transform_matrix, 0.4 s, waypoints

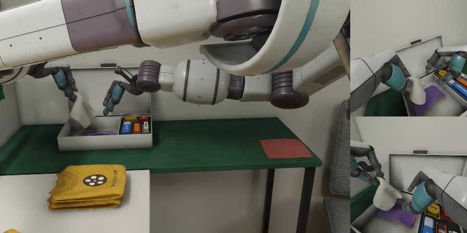R 845 203 120, 31 53 -79, 95 -26 20, 24, tips 21 27 153, 22 89 155, 9 54 92. L 880 314 171, 2 -41 -91, -84 48 -24, 0, tips 20 -46 154, 25 -65 155, 9 -56 78. Base. Camera -345 500 519, 84 -41 -35, -44 -90 -1
right matrix: 0.098 0.946 0.311 0.845 0.809 -0.257 0.528 0.203 0.579 0.200 -0.790 0.120; gripper: 0.024; thumb: 0.021 0.027 0.153; index: 0.022 0.089 0.155; middle: 0.009 0.054 0.092
left matrix: -0.535 -0.845 0.023 0.880 -0.774 0.480 -0.413 0.314 0.338 -0.238 -0.911 0.171; gripper: 0.000; thumb: 0.020 -0.046 0.154; index: 0.025 -0.065 0.155; middle: 0.009 -0.056 0.078
base: 0.000 0.000 0.000

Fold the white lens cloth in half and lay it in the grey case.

right matrix: 0.097 0.945 0.311 0.845 0.810 -0.257 0.528 0.203 0.579 0.200 -0.791 0.120; gripper: 0.023; thumb: 0.021 0.028 0.153; middle: 0.009 0.054 0.093
left matrix: -0.535 -0.844 0.022 0.880 -0.774 0.480 -0.412 0.314 0.337 -0.238 -0.911 0.171; thumb: 0.022 -0.057 0.150; index: 0.027 -0.054 0.151; middle: 0.009 -0.056 0.079
